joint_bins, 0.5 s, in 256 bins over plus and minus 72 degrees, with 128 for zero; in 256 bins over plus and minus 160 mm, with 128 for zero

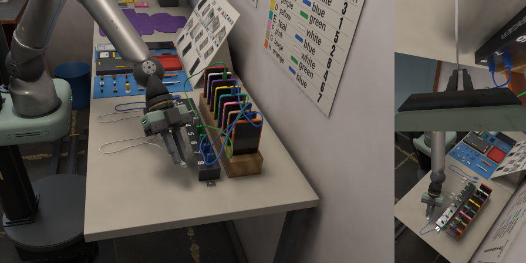R joints 32 29 -17 100 -54 15 68, 457 -520 80, 23 -69 -68, 91 40 -11, 11. Torso joints 361. Base. Camera 335 -1148 621, 20 78 -59, 97 -22 4

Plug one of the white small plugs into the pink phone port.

127 110 131 139 106 133 91 0 128 128 128 128
